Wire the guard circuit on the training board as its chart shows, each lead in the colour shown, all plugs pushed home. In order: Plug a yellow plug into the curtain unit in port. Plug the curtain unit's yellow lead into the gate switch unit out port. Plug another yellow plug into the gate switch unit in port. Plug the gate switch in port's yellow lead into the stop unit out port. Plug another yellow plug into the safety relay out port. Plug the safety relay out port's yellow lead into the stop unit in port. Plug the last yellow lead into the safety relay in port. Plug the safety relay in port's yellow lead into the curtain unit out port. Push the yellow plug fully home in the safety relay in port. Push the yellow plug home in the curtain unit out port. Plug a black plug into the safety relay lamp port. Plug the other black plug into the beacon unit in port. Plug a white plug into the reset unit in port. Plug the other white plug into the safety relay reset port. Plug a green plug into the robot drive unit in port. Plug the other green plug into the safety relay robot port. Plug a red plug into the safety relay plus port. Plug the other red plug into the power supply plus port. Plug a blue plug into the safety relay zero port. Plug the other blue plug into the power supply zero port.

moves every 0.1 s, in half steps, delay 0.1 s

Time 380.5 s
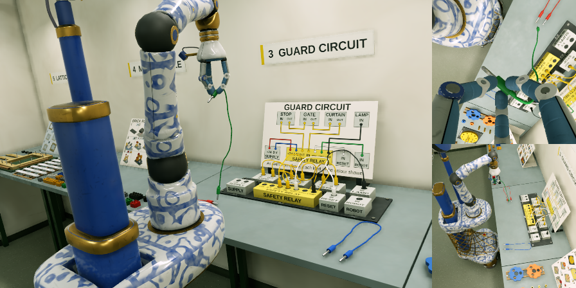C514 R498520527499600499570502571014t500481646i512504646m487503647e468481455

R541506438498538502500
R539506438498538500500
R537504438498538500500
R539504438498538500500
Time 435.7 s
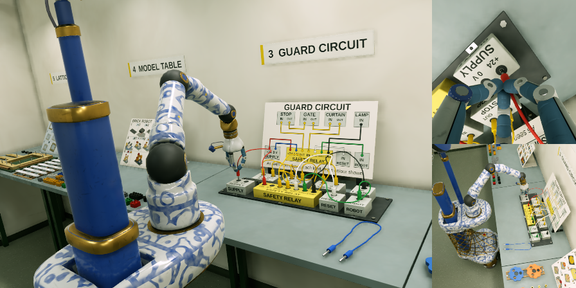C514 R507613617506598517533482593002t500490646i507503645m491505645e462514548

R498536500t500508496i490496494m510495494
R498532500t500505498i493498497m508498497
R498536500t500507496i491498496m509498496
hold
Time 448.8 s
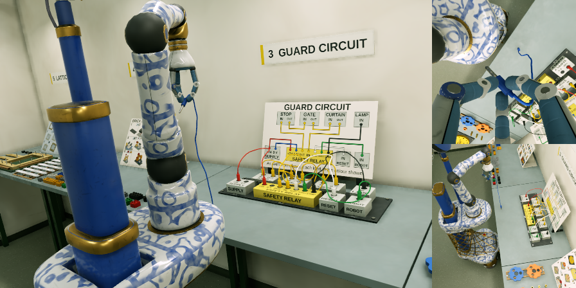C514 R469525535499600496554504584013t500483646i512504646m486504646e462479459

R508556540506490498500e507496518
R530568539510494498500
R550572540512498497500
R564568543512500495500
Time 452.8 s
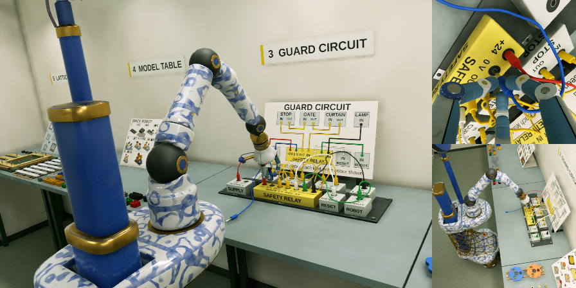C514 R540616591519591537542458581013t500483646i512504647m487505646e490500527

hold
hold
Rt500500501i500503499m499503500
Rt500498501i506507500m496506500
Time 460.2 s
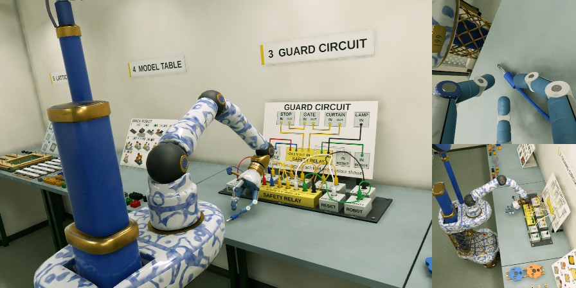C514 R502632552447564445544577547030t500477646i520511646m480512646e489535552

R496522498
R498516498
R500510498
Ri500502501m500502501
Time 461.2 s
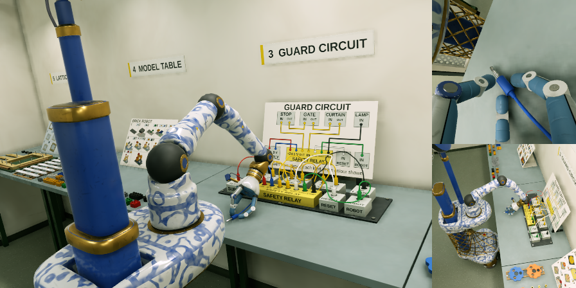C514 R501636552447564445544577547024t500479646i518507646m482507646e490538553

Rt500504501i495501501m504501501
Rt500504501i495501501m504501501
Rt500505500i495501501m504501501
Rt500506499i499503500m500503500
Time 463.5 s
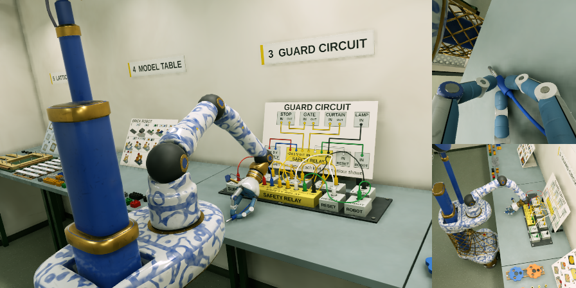C514 R501637552447564445544577547014t500481646i512503646m487503646e490538553

R503460514510496492500
R503452522515492487500
R506446532519490481500
R508444540523490479500
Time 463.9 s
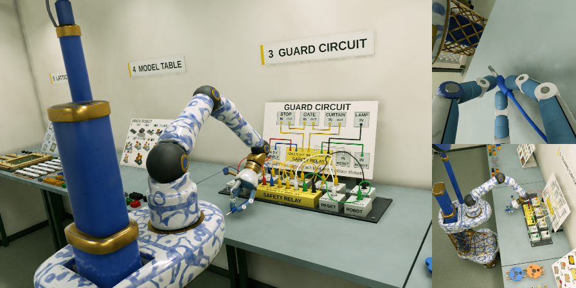C514 R502628556455573449548568555014t500481646i512503646m487503646e483524550

R510444548525488479500
R510446552525488479500
R513450553527488479500
R513452553529488481500
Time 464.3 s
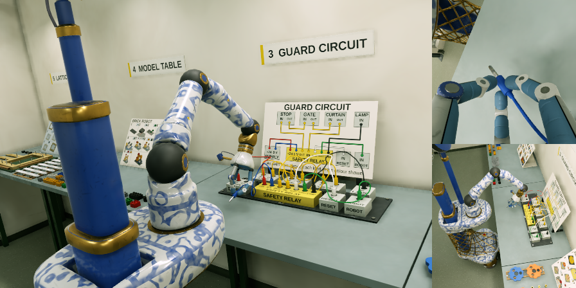C514 R504618565470586460552550569014t500481646i512503646m487503646e477514545

R513450555529488481500e467458472
R511452558529488481500
R511458556529488481500
R513464555531488482500
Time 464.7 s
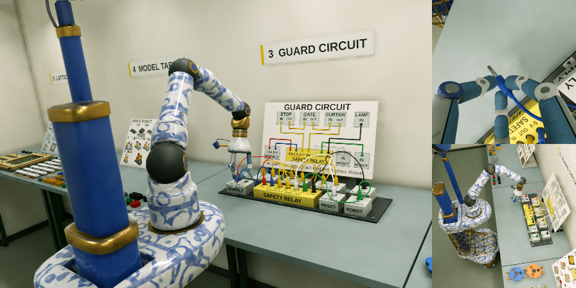C514 R507607578486597478551526582014t500481646i512503646m487503646e471505539

R513474557531490482500
R515484559531492482500
R515492561533494482500
R513498561533494482500
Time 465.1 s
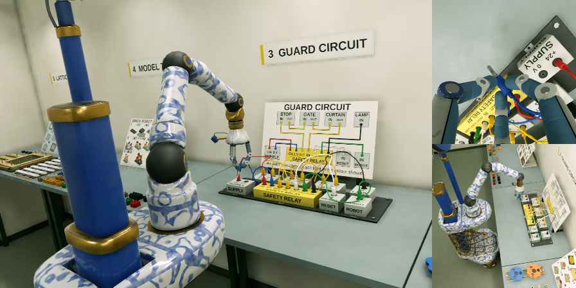C514 R511601593502600503546497589014t500481646i512503646m487503646e467499534

R513504559533494482500
R515506557533494484500
R512514551531494486500
R510522544527494489500
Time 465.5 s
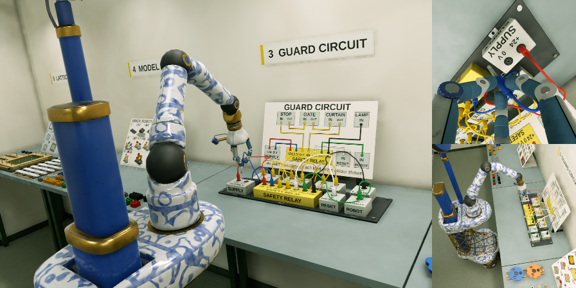C514 R514602605512596524541473587014t500481646i512503646m487503646e467499533

R507536530522496491500
R505544516516498493500
R502530506
R502510500
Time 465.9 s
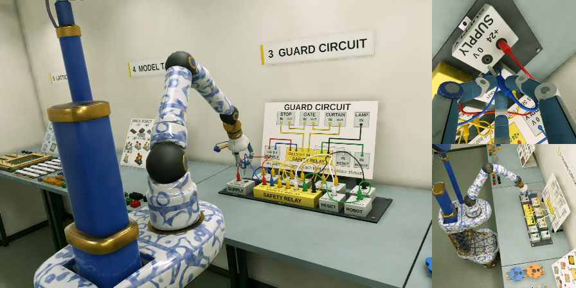C514 R516608613517590539536457583014t500481646i512503646m487503646e471501535

R500502498
hold
hold
hold
R502514502
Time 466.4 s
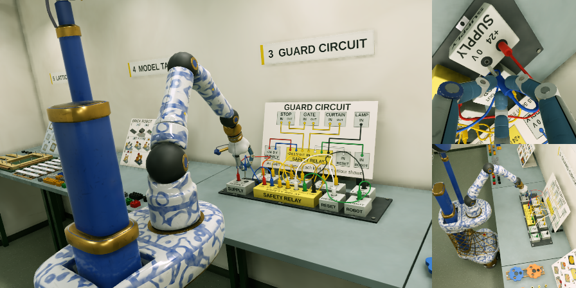C514 R516610613517590540535456582014t500481646i512503646m487503646e472501535

R504526504
R504524502
R502514500
R500510500
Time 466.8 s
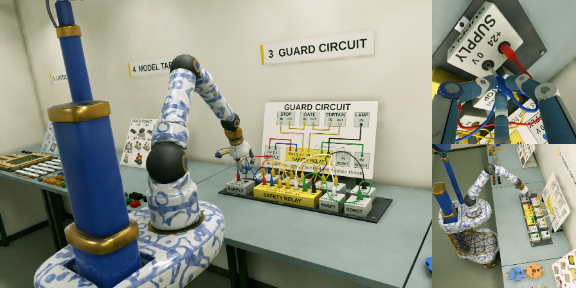C514 R517614613517590540536456583014t500481646i512503646m487503646e474504537

R498510500502500500500
R498506496
R498502490
R494504490
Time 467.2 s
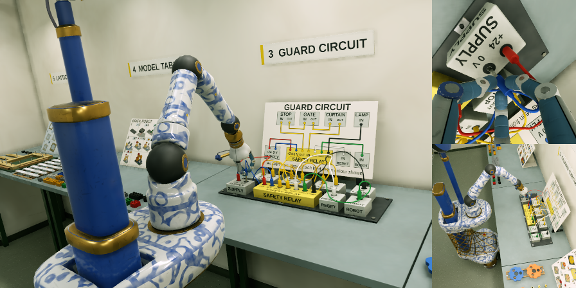C514 R516616613518589541535455582014t500481646i512503646m487503646e475503537

R494506490
hold
hold
hold
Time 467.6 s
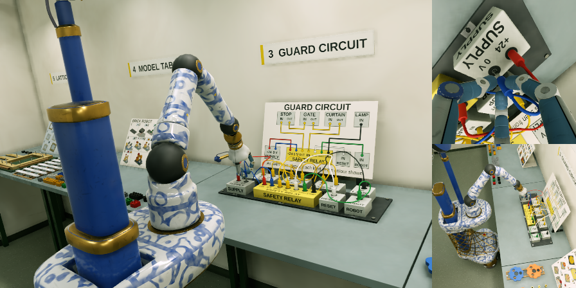C514 R515617611518589541535455582014t500481646i512503646m487503646e475503536

Ri496500499m504500499
R500502500i500501500m500501500
Rt500499500i501500500m499501500
Rt500498500i501501500m499501500
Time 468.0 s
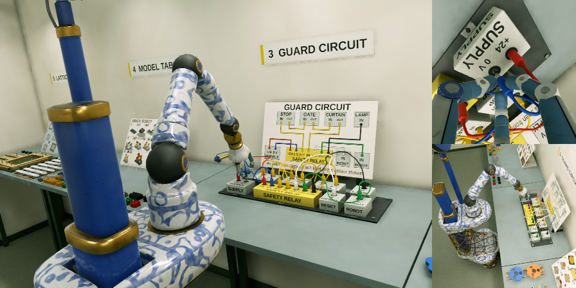C514 R515617611517589541535455582015t500481646i513504647m487503646e475503536

Rt500499500
Rt500502500
Rt500503500
hold
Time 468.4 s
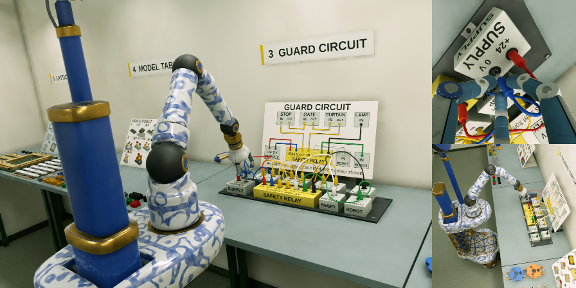C514 R515617611517589541535455582017t500481646i514504647m485503646e475503536

R500498500
Rm500501500
R500492502492500502500
R502482504478500509500
R500478506469500514500
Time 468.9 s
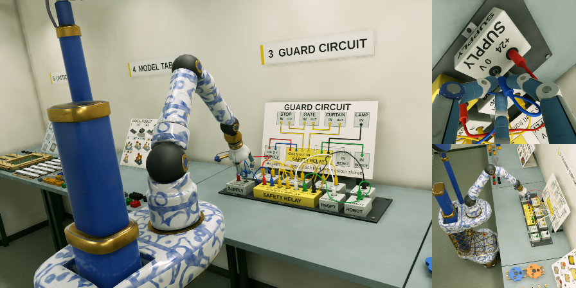C514 R515616611516592537536460584016t500482646i514504647m485504646e472504538

R502480506465500514500e482536535
R502486502473500511500i503503500m498502500e493532530
Rt500499500i503504499m498503500
Rt500499501i503504500m498504501
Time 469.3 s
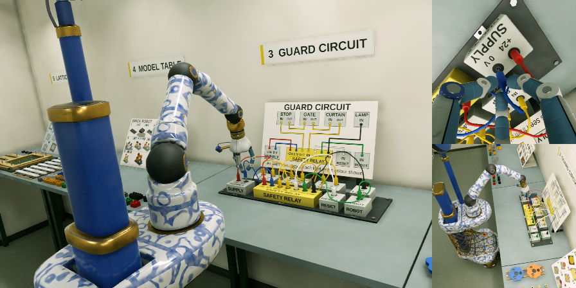C514 R515612612508598518539481590016t500482646i514505647m485505646e470509543

Rm499503500
hold
R498498498t500505500i496498500m505499500
R496498494m504499500
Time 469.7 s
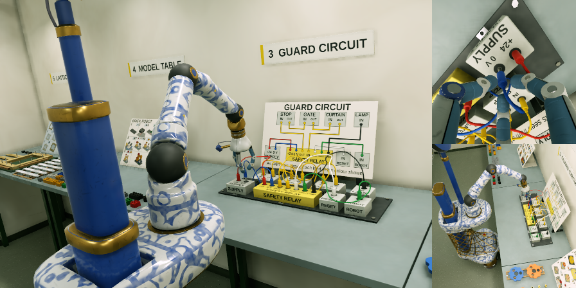C514 R515612611507598517539482590022t500481647i517509647m484508646e470510544

R496498492498500500500t500505500i495498500m504498500
Rt500504500i495498500m504498500
Rt500503498i496498498m504498498
R500500502t500510495i488493493m512493493
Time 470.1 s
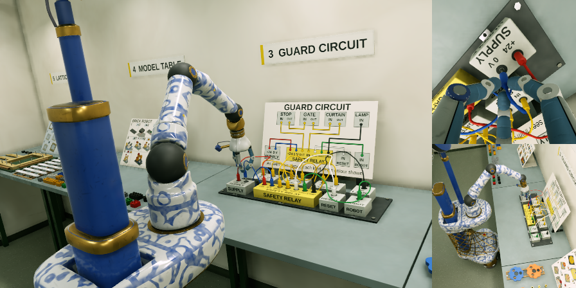C514 R515612610507598516539482591009t500488647i511506647m489506647e470509543

R502504502t500501499i498499499m502499499
R502508502t500503499i495498498m505498498
R500512500t500501500
R500518500
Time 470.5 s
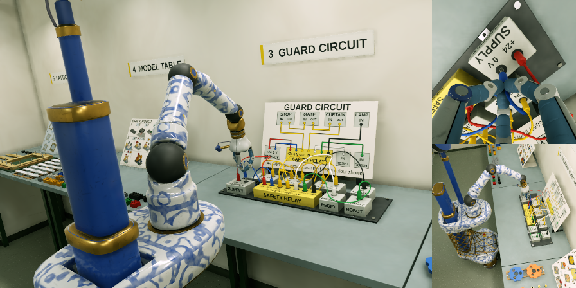C514 R515613611507598516539482591002t500492644i508504645m491504645e470510544

R500524500
R500528500
R500528498t500502499i495498498
R500532498
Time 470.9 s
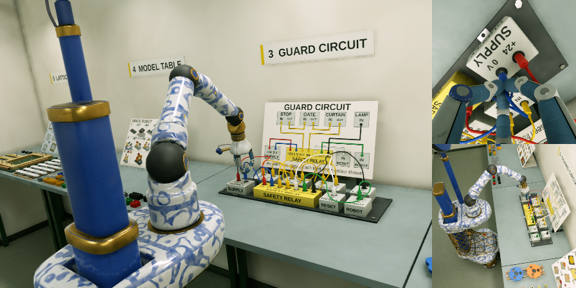C514 R515616611507598517539482590002t500492644i508503645m491504644e471511545

R498530498t500501500
R498518498
hold
hold
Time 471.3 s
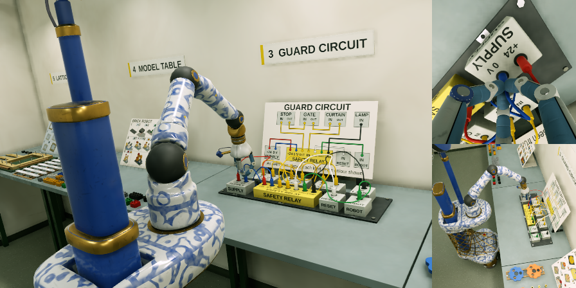C514 R515618611508598517539482590002t500493645i508504644m491504644e471512545

R498510498t500497501i499500500m502500500
R498506498t500483502i511508502m490507502
R498504498t500470503i526516503m476515503
R500498500t500469501i529517501m472517501
R500492500t500478500i527516500
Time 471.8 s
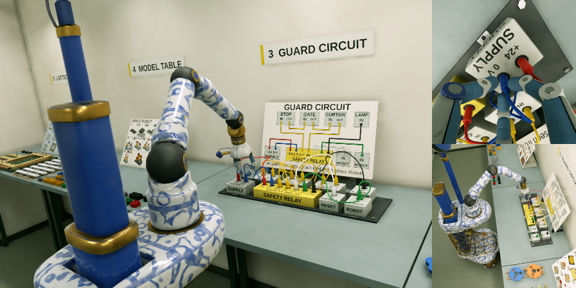C514 R515619610507598516539483591037t500471647i520511646m476513647e471512545

R498482502t500489499i524514499
R500452500500496498500i522513499
R502420494500494496500i521511499m499501500
R505402484500492496500i515507499
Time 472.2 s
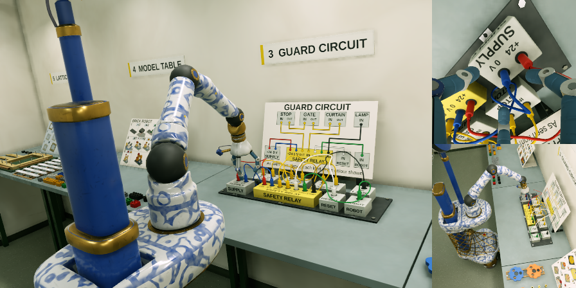C514 R515614610508598516538482591073t500455647i538523645m461522646e471510544

R509400476498488494500i502501500
R513402469498484490500i492495502
R514406465497482488500i489494502
R516412457497480488500
